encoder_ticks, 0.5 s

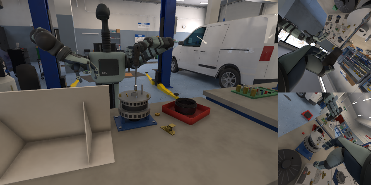R joints 135 35 43 77 8 -62 -83, 551 -140 242, 3 21 -98, 11 97 22, 53, tips 13 7 104, 20 72 105, 6 72 106, -8 34 55. L joints 143 57 65 135 24 25 -138, 501 93 334, 100 1 -8, 0 100 8, 26, tips 14 -16 105, 20 -54 105, 4 -54 105, -10 -53 102. Torso joints 620. Base. Camera 1192 -116 384, -90 30 -33, 31 95 1
3581,2445,2534,2918,2144,1342,1100,53,13,7,104,20,72,105,6,72,106,-8,34,55,3675,2692,2793,3579,2320,2334,476,26,14,-16,105,20,-54,105,4,-54,105,-10,-53,102,620,0,0,2048

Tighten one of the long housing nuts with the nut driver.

3584,2447,2534,2922,2144,1343,1099,53,13,7,104,20,73,105,5,72,105,-9,34,55,3646,2750,2788,3549,2240,2206,364,11,14,-52,92,16,-36,98,4,-47,102,-9,-48,100,621,0,0,2048
